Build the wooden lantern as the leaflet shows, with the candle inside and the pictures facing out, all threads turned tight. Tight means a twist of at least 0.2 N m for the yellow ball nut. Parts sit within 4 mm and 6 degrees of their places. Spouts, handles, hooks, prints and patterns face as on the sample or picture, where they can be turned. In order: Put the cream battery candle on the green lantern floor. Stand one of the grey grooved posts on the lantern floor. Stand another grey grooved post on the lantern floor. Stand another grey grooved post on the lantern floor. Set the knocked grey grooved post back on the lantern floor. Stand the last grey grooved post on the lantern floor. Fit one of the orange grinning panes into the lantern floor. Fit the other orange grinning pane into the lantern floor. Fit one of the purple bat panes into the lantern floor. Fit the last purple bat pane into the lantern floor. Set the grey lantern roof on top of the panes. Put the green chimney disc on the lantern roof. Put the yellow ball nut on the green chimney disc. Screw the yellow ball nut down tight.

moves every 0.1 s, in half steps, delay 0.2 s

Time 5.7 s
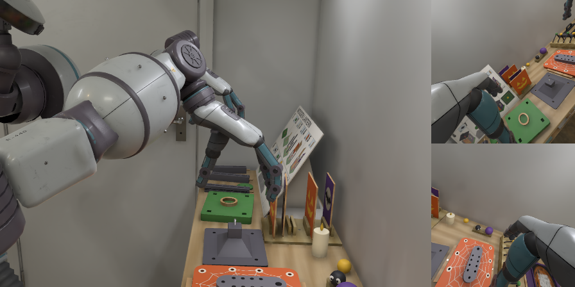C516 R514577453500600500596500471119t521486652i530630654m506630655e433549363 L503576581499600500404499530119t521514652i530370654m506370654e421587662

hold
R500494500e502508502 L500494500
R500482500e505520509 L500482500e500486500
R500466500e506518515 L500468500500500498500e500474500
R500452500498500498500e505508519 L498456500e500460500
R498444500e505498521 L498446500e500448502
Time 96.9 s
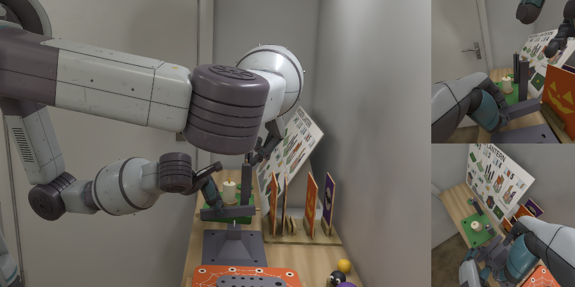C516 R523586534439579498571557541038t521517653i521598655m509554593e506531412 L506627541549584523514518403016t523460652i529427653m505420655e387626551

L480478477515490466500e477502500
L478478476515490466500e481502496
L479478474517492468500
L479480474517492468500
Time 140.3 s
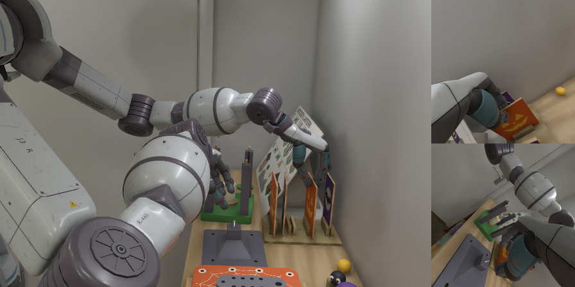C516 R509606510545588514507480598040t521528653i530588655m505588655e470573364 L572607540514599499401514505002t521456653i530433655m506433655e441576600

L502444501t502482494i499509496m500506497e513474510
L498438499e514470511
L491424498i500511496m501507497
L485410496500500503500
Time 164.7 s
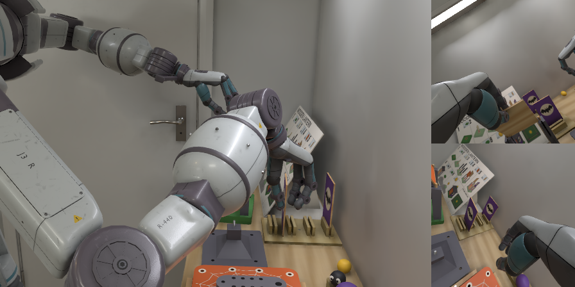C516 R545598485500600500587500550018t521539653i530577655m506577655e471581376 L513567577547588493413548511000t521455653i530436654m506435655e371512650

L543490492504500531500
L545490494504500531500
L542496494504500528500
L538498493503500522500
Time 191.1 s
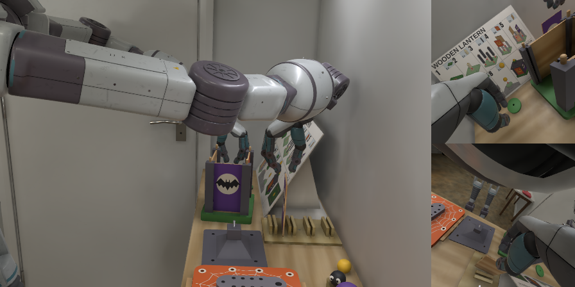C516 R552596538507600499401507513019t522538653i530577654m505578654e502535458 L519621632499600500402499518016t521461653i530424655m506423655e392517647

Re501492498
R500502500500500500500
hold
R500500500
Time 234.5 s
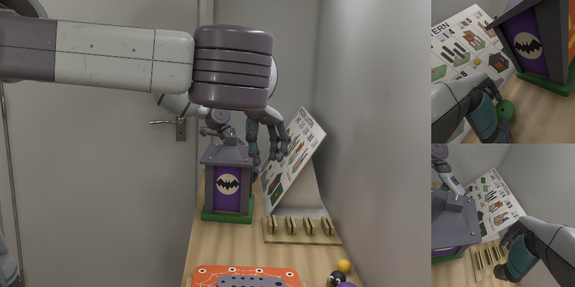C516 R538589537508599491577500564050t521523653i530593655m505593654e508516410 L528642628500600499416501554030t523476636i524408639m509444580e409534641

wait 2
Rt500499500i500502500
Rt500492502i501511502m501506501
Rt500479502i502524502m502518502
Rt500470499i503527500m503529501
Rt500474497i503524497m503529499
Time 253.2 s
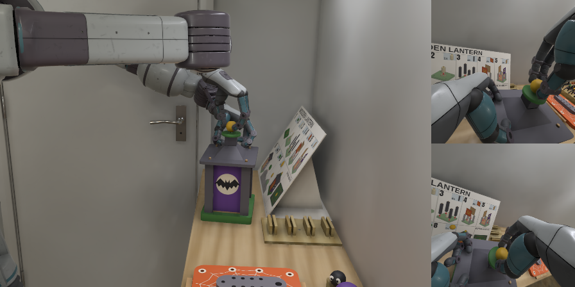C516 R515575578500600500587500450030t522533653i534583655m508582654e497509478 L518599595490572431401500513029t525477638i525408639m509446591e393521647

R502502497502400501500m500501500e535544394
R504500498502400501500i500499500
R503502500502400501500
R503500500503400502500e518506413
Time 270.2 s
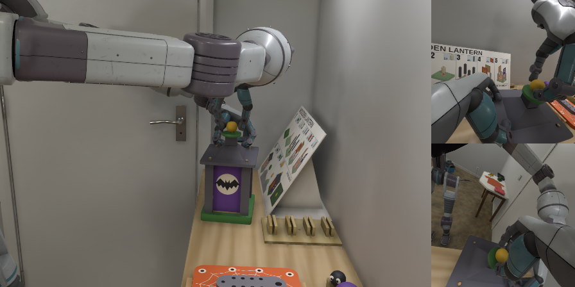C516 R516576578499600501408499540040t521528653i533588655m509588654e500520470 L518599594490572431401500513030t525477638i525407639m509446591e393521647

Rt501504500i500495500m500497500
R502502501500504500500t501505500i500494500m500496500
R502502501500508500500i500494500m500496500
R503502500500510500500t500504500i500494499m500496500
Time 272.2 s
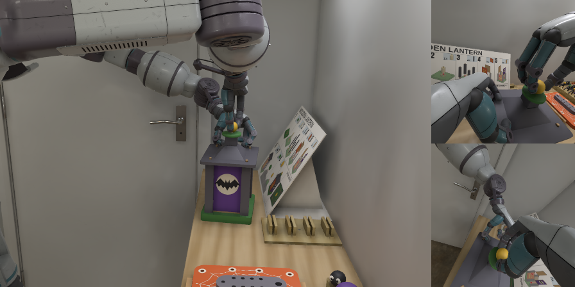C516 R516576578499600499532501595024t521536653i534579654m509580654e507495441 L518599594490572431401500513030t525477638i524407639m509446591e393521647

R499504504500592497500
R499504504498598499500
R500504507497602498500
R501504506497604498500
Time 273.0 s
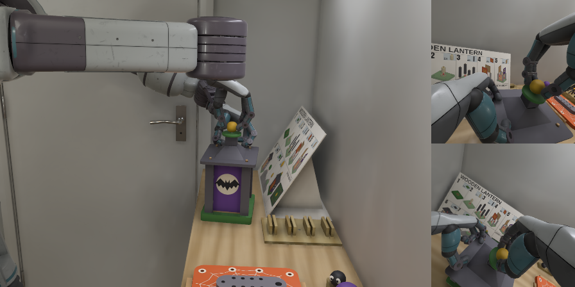C516 R516576579499600502600501490024t520536653i534579654m509580654e502513466 L518599594490572431401500513030t524477638i524407639m509446591e393521647

R500502503496582499500e459480582
R500504503497560500500e467470560
R500502503497534500500
hold
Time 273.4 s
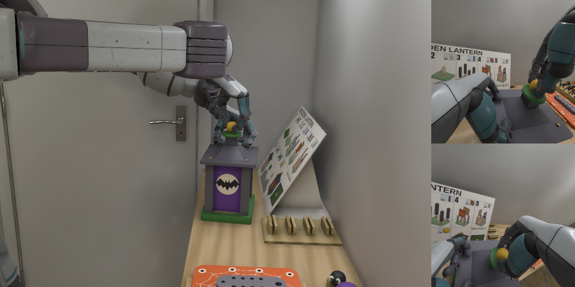C516 R516576579500600501571501429024t520536653i534579654m509580654e494514484 L518599595490572431401500513030t525477638i524407639m509446591e393521647

hold
hold
R502502501500498500500t503511497i499494498m500495498
R502502501500494500500t501504499i500498499m500498499
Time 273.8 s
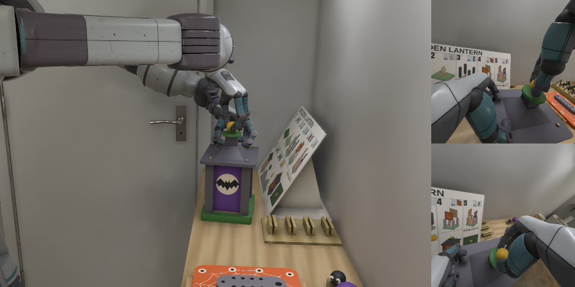C516 R516576579500600500559500420024t520536653i534579654m509580654e491511489 L518599594490572431401500513030t524477638i524407639m509446591e393521647

R500502500500492500500t500499500i500501500m500501500
R500502500500488500500
R502502501499476502500t499499500m500501500e512482481
R502502501499460502500t499499500i500501500m500501500
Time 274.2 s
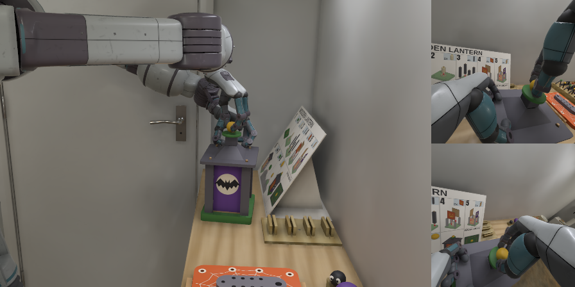C516 R515576579500600500563500422026t521535653i534581654m509581654e491511488 L518599594490572431401500513030t525477638i524407639m509446591e393521647

R500500500500442500500t500497500i500503500m500503500
R501500498502424501500t500494500i500507500m500506500e536490429
R501500498502410501500i499506500m500507500e542510411
R502502497502404501500t501497500i499503500m500504500e541534398
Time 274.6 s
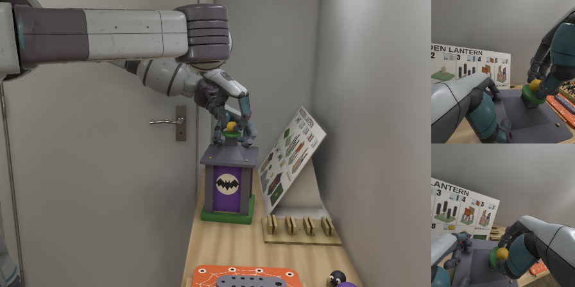C516 R515576579500600499585500448031t520532653i534584655m509584654e495507482 L518599594490572431401500513030t525477638i524407639m509446591e393521647

R502502497502400501500m500501500e538556393
R502500497502400501500m500499500
R501504498502400501500
R503500500503402502500
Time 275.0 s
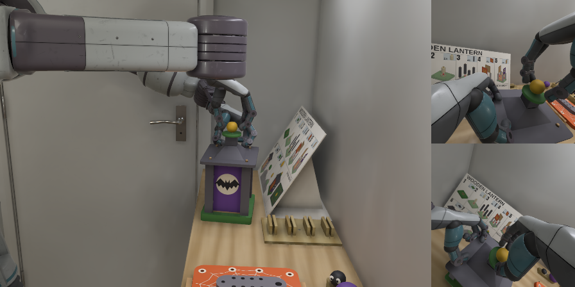C516 R515576578500600499599500516040t521528653i533588655m509589654e503512462 L518599594491572431401500513030t525478638i524407639m509446591e393521647

R503502500503408502500
R506502499503414502500e510508440
R504502501502420504500
R504500501502428504500e505486474
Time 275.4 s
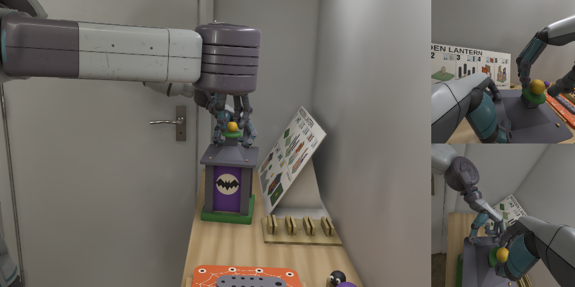C516 R515576578501600499565500576040t521528653i533588655m509588654e507515444 L518599594490572431401500513030t525478638i524407639m509446591e393521647

R503502502502434504500e503466490
R506500502500438503500
R506500502500438503500e497524508
R504504501500436503500
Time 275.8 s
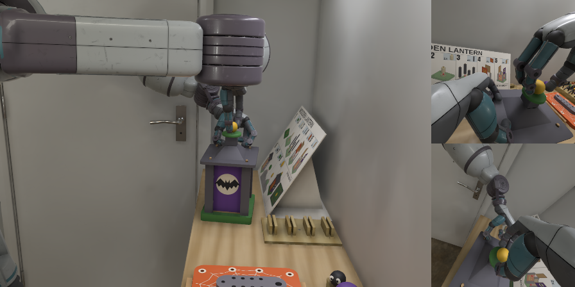C516 R515576578501600499518501598040t521528653i533588655m509588654e508511439 L518599594490572431401500513030t525478638i524407639m509446591e393521647

R504502501500434503500
R502502501500430503500
R502500504499424502500e486534565
R502500504499416502500
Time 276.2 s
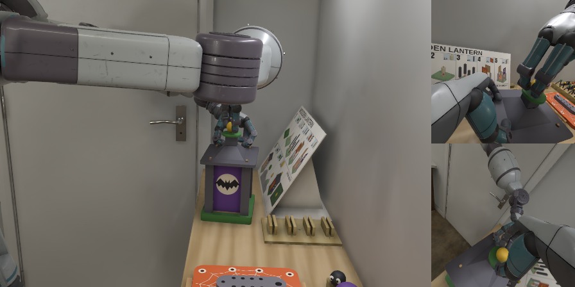C516 R516576578501600500464500593040t521528653i533588655m509588654e507521444 L518599594490572431401500513030t525478638i524407639m509446591e393521647

R502502504499410502500e474506605
R500502503497418500500e470482603
R500500503497436500500e473466590
R499500502497460500500
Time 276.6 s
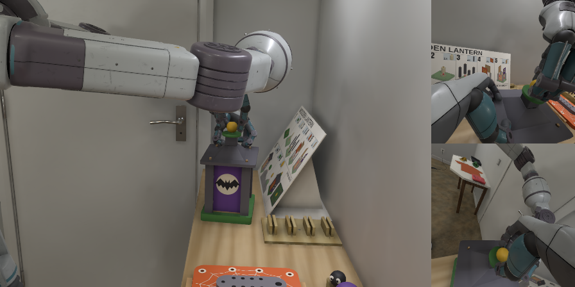C516 R516576578500600502417499556040t521528653i533588655m509588654e502523463 L518599594490572431401500513030t525478638i524407639m509446591e393521647

hold
R503502500
hold
hold
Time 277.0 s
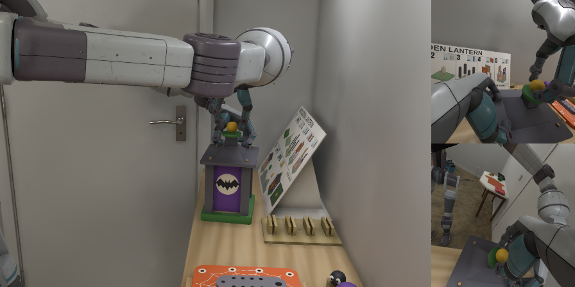C516 R516576578500600501408499540040t521528653i533588655m509588654e500520470 L518599594490572431401500513030t525477638i524407639m509446591e393521647

Rt500503500i500496500m500496500
R502502501497504500500t500504500i500495500
R502502501499506502500t500504500i500495500m500495500
R502502501500508500500t500503500i500495500m500496500
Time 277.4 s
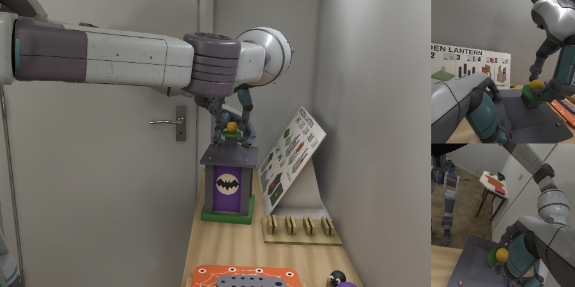C516 R516576578500600500409500540036t521530653i533586655m509586654e500520470 L518599594490572431401500513030t525478638i524407639m509446591e393521647

R501500498500516500500t500503500i500495500m500496500
R503500500500528500500t500503500i501500500m500495500e517498460
R503502500500546500500t500499500i500501500m500495500
R503502500500566500500t501504499i500497499m500498499
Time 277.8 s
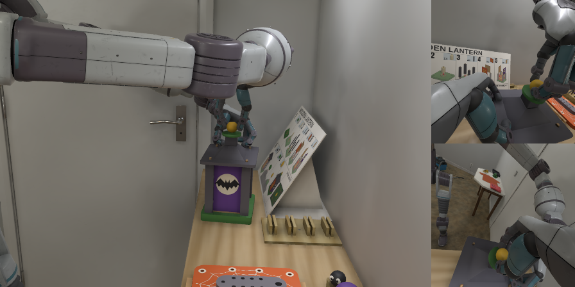C516 R516576578500600500413500549028t521533653i534581655m509581654e500521468 L518599594490572431401500513030t525478638i524407639m509446591e393521647

R504502498501578498500t501511498i499493499m500496498e525484406
R502500497503582500500t502517496i499491498m500494497e523454410
R501500498503580500500m500493497
R500500500503572500500t502515496i499490497m500492497e511434446
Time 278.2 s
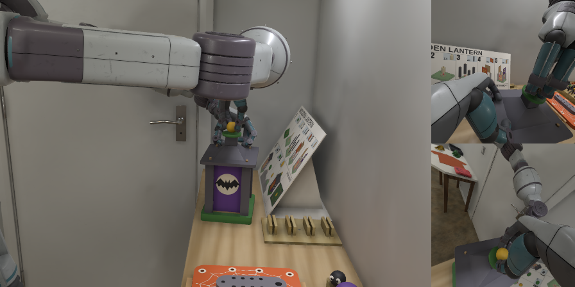C516 R516576578500600498446502584025t521535653i534580655m509580654e505519453 L518599594490572431401500513030t525477638i524407639m509446591e393521647

R500500500503566500500
R502500501503562500500e500420480
R502500501503560500500i498491498m499492497
R499500502503558500500e494444501
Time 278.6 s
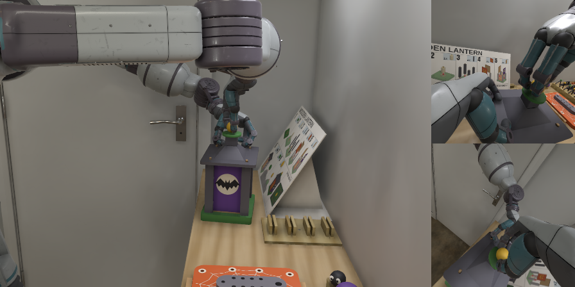C516 R516576578500600499495501600024t520536653i535579654m509580654e508505442 L518599594490572431401500513030t525478638i524407639m509446591e393521647

R499500502500556500500e500492500
R500502503500560500500e504538501
R500502503500570500500e505576506
R500502503500580497500t504515496e500586523
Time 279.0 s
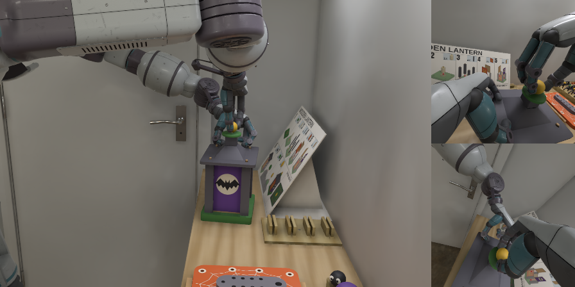C516 R516576578499600499536501593024t520535653i534579655m509579654e507495441 L518599594490572431401500513030t525478638i525407639m509446591e393521647

R500502503500588497500
R499502504498596499500
R500502507497602498500
R500502507497604498500e473538602
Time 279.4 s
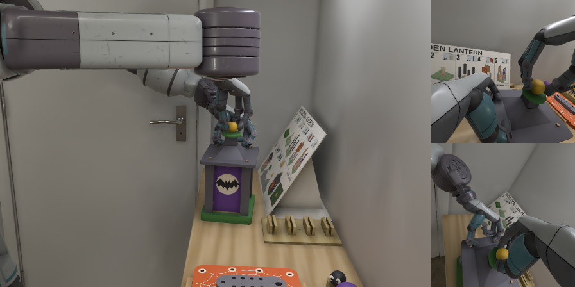C516 R516576578499600501582501557024t521535653i534579655m509579654e507509446 L518599594490572431401499513030t525478638i524407639m509446591e393521647

R501502506497604498500e466538605
R500506503496604499500e460522607
R500502503496602499500
R500504503496600499500e452498601
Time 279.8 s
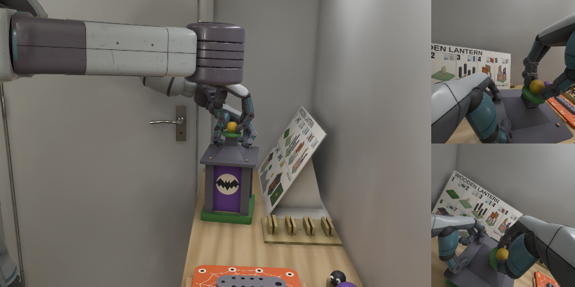C516 R516576579499600501597501476024t520535653i534578655m508579654e500515470 L518599594490572431401500513030t525477638i524407639m509446591e393521647

R500502503496586499500e458476586
R500500503497566500500t505516496e465462566
R502502501497540500500e478474539
R502500501
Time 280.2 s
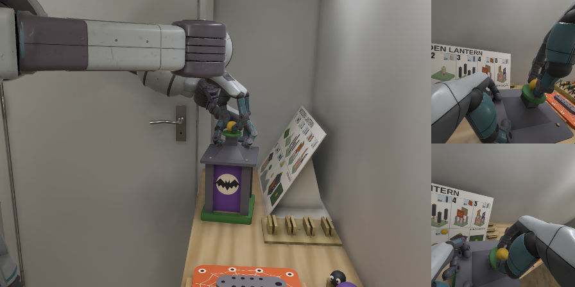C516 R516576579500600501568500427023t520535653i534579655m508579654e494514484 L518599595491572431401500513030t525477638i524407639m509446591e393521647

hold
hold
R502502501499498502500t504513497i498492497m500495498
R502502501499494502500t501506499i499497499m500498499
R502502501500492500500t500499500i501500500m500501500
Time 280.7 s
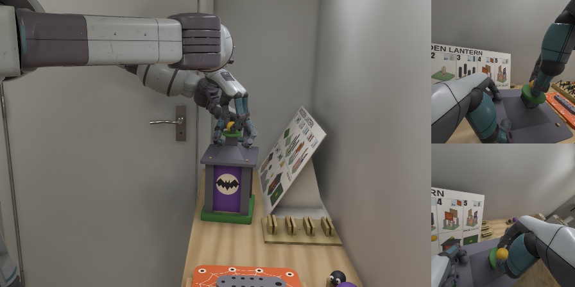C516 R516576579500600500559500420024t521535653i534579655m508579654e491511489 L518599595491572431401500513031t525477638i524407639m509446591e393521647

R500502500500488500500i501500500
R500502500500476500500t500499500i500501500
R502502501500460500500t500499500m500501500e518480469
R500500500502440501500t500498500i499502500m500502500
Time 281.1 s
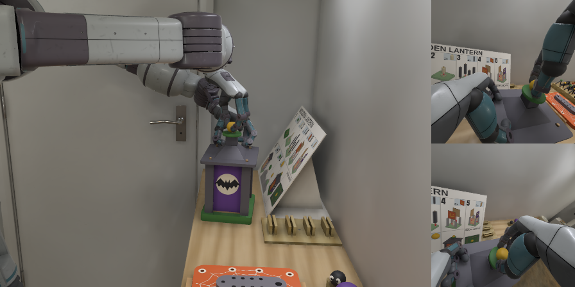C516 R516576579500600500564500423027t521534653i535580655m508580654e492510487 L518599595491572431401500513031t525478638i524407639m509446591e393521647

R501500498500424503500t500494500i499507500m500507500e536488429
R501502498499412502500i499508499m501507500e539512414
R501502498502404501500t500497500i500505499e540534400
R501502498502400501500i500501500m500501500e539554392
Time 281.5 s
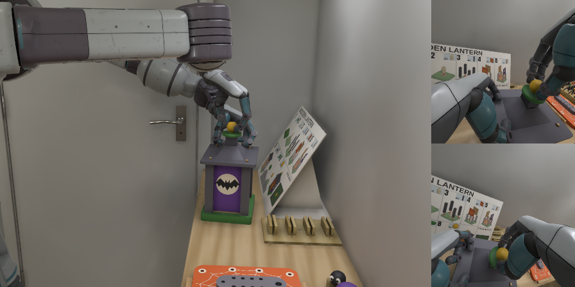C516 R516576579500600499589500455032t521531653i534584655m508584654e497506477 L518599594491572431401500513031t525478638i524407639m509446591e393521647

R502500497502400501500
R502504497502400501500m500499500
R503498500503402502500i500499500
R503500500502408504500
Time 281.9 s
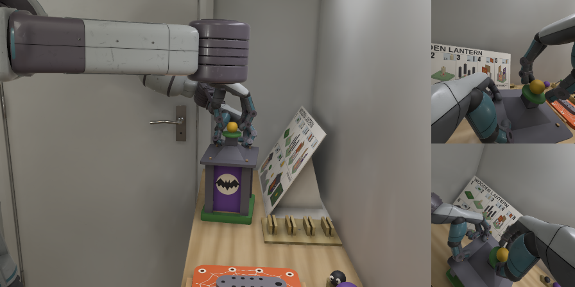C516 R515577578500600498597500525040t521528653i534589655m509588654e505514457 L518599594490572431401500513031t525478638i524407639m509446591e393521647

R504500501502414504500e508508439
R504502501503422502500
R504502501503428502500e503488472
R504504501502434504500e503466490
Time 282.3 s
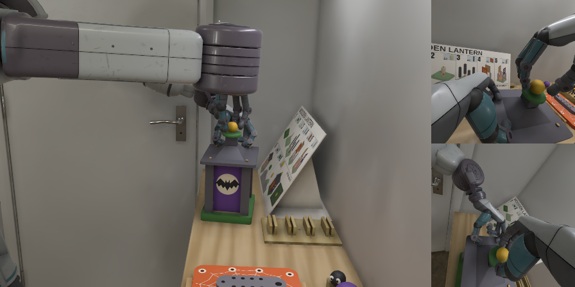C516 R515576578501600498559501581040t521528653i534588655m509588654e508515442 L518599594490572431401500513031t525478638i524407639m509446591e393521647

R506500502502436504500
R503502502500438503500e498524509
R503504502500436503500
R504498501500434503500
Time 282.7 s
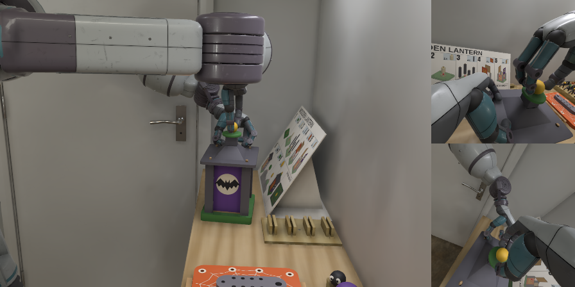C516 R516576578501600499512500599040t521528653i534588655m509588654e508512439 L518599594490572431401500513031t525478638i524407639m509446591e393521647

R503502502499430504500
R502502504499424502500e485532566
R502502504499416502500
R502500504497410500500
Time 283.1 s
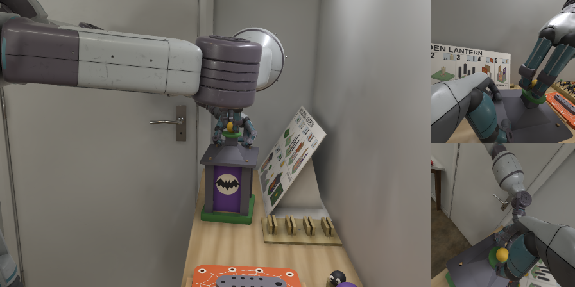C516 R516576578500600500464500593039t521528653i534588655m509588654e507522445 L518599594490572431401500513031t525478638i524407639m509446591e393521647

R500502503496418502500e472482604
R498500503497436500500e474464588
R502498501497460500500
hold
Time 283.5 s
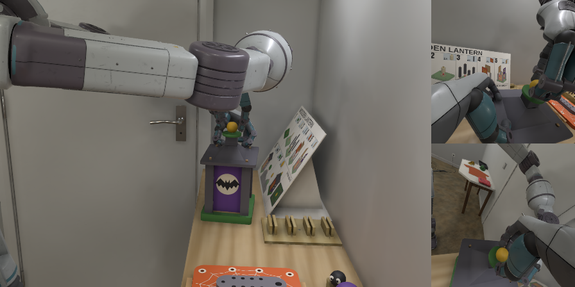C516 R516576578500600501417499555039t521528653i534588655m509588654e502523463 L518599594490572431401500513031t525478638i524407639m509446591e393521647

hold
hold
hold
hold
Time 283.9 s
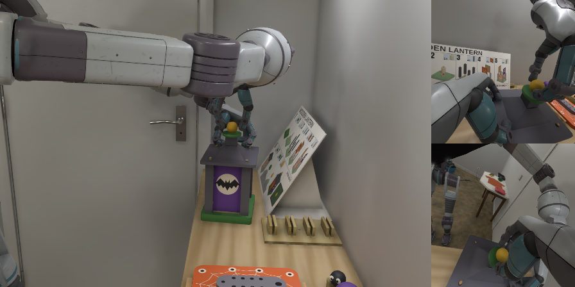C516 R516576578499600500408499540039t521528653i534588655m509588654e499520471 L518599594490572431401500513031t525478638i524407639m509446591e393521647

R500502503500502500500t501502500i500497500m500498500
R502502501500504500500t501504500i500495500m500496500
R503502500500508500500i500495500m500496500
R501500498500510500500t500503500i500495500m500496500
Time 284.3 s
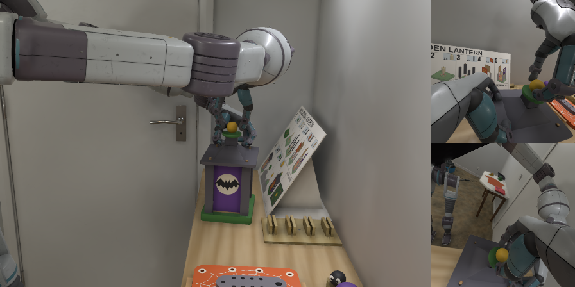C516 R516576578500600500409500540039t521528653i534587655m509587654e499520471 L518599594490572431401500513031t525478638i524407639m509446591e393521647

R500500500500518500500t500503500i500495500m500496500e512498474
R502502501500532500500i500499500m500496501
R503502500500552500500t500499500m500496500
R503502500500570500500t500502499i499497499m500499499e528492413
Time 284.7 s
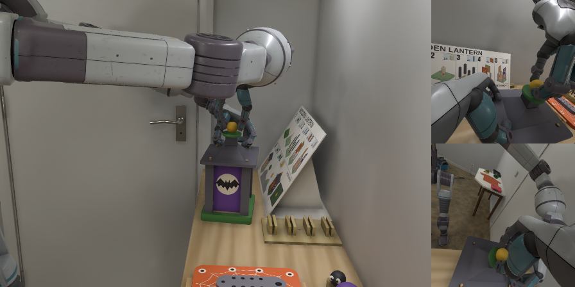C516 R516576578500600500412500548029t522532653i534581655m509582654e501520467 L518599594490572431401500513031t525478638i524407639m509446591e393521647

R503500500502580501500t501509498i499493498m500497497
R501500498503582500500t501515497i499491498m500494497e522450414
R501500498503578500500t501514497i499491498
R500498500503570500500t502514497e507426450
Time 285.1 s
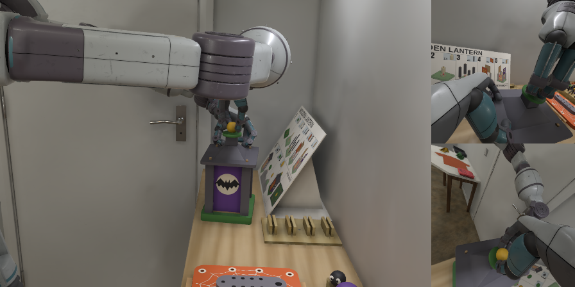C516 R516576578500600498443501582026t521534652i534580655m509580654e506519452 L518599594490572431401500513031t525478638i524407639m509446591e393521647

R499502502503564500500i498490497m499493498
R500500503503562500500
R502500501503560500500
R500500500500558500500e497456500
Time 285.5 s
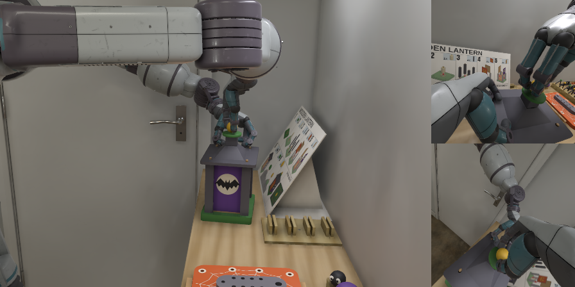C516 R516576578500600499492501600024t521535653i534579655m509580654e508504442 L518599594490572431401500513031t525478638i524407639m509446591e393521647

R499502502500556500500e501504498
R499502502500562500500e504550501
R500502503501572498500e504584511
R500502503500582497500e500582530
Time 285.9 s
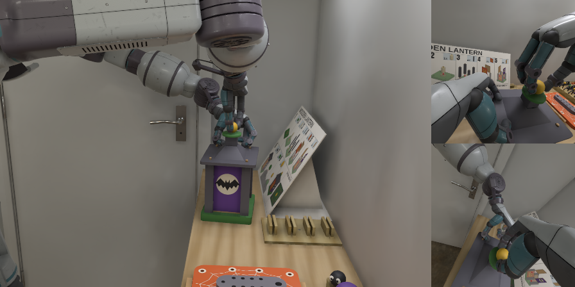C516 R516576578499600499534501594024t521535653i534579654m508579654e507496441 L518599594490572431401500513031t525478638i525407639m509446591e393521647

R500502503498592499500
R501502506498600499500
R501502506497602498500
R499502504497602498500
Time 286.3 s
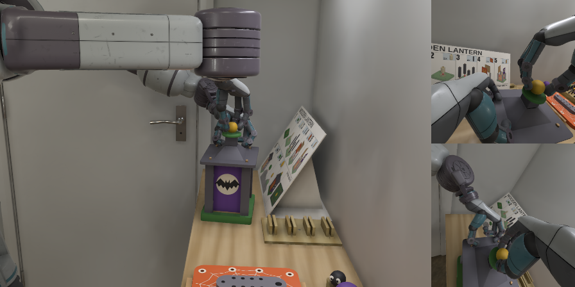C516 R516576578499600500580501560024t521535653i534579654m508579654e507509447 L518599594490572431401499513031t525478638i525407639m509446591e393521647

R499502504497604498500
R500502503497604498500
R500504503496602499500e454518605
R500504503497598500500e452494597
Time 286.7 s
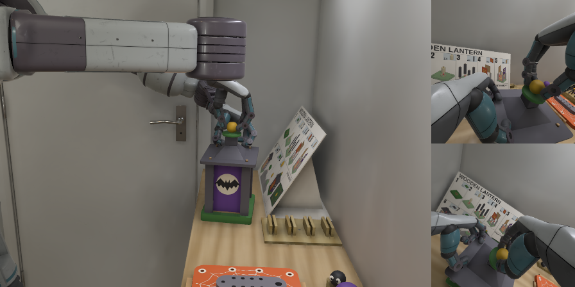C516 R516576579499600501599501489024t520535653i533579654m508579654e502513466 L518599594490572431401500513031t525478638i524407639m509446591e393521647

R500502503496582499500e457474580
R499502502497558500500e468466559
R499502502497530500500
hold
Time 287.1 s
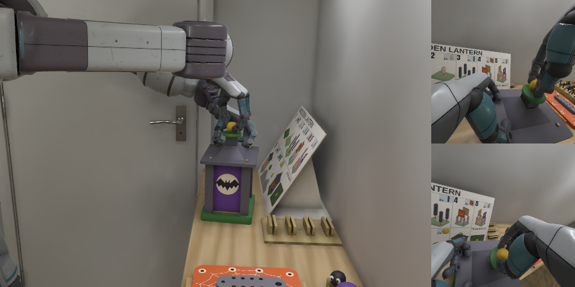C516 R516576579500600501570501428024t520535653i533579654m508579654e493514485 L518599595491572431401500513031t525478638i524407639m509446591e393521647

R502502501499502502500
hold
Rt502510498i499494499m500496499
R499502502499498502500t501503500i500498500m500499500
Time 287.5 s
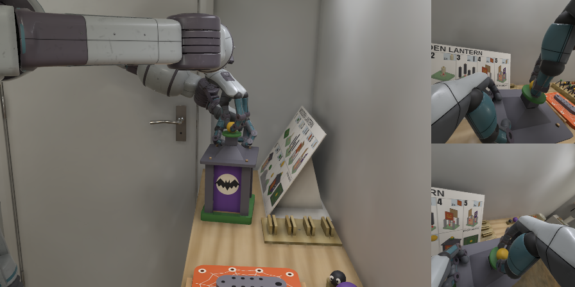C516 R516576579500600500559500420024t520535653i533579654m508579654e491511489 L518599594490572431401500513031t525478638i524407639m509446591e393521647

R500502500499494502500t500499500i500500499m500501500
R502502501500490500500i500500499
R502502501500486500500t500499500i500500499
R500502500500474500500t500499500i500501500m500501500
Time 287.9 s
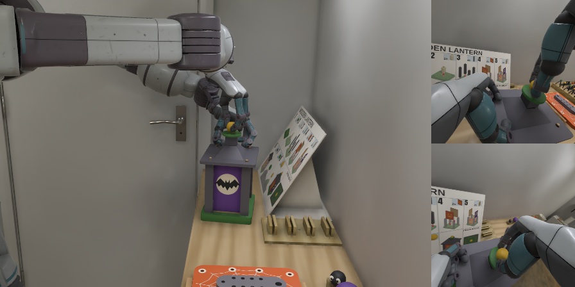C516 R516576579499600500561500421026t521534653i534580655m508580654e491511488 L518599594490572431401500513031t525478638i524407639m509446591e393521647

R500502500500460500500t500496500i499503500m500504500e520478467
R502502501500440500500t500494500i499507500m500507500
R503500500500422500500t500496500i500507500m501507500e536490429
R501502498502410501500i500504500m501504500e543516410
